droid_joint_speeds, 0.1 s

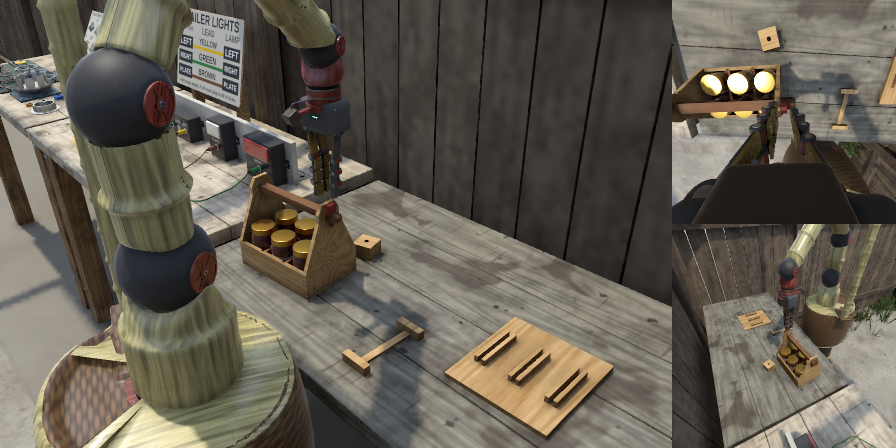R joints -43 -4 32 100 0 51 19, 381 333 245, 0 0 -100, 40 -91 0, 20. Torso joints 269. Camera 14 -703 767, 30 82 -49, 93 -37 -5

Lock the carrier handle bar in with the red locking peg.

[-0.01, -0.32, -0.24, 0.06, 0.02, 0.51, 0.00, 0.54, 0.000]
